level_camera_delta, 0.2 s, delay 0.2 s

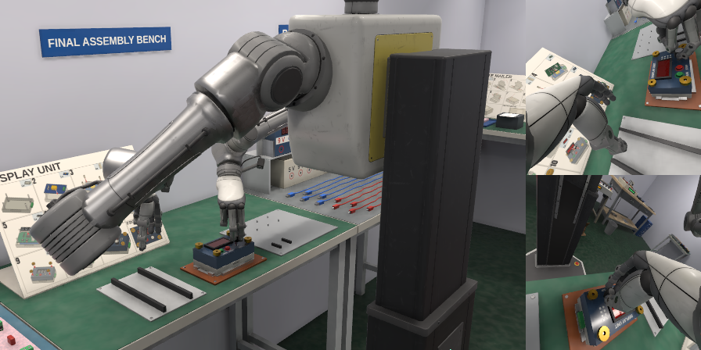R -68 532 1272, 0 100 -4, 6 -4 -100, 12, tips 16 36 134, 26 63 136, 7 64 135, -11 46 61. L -275 509 1203, 0 100 0, -3 0 -100, 84, tips 11 -1 133, 26 -101 135, 7 -101 135, -11 -43 71. Base. Camera 1418, 0 28 96, 100 0 0

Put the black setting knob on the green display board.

R500508500500500500488t501513496i498493497m500496499r500499500 L500500500500500500501t500500500i500500500m500500500r500500500 B500500500
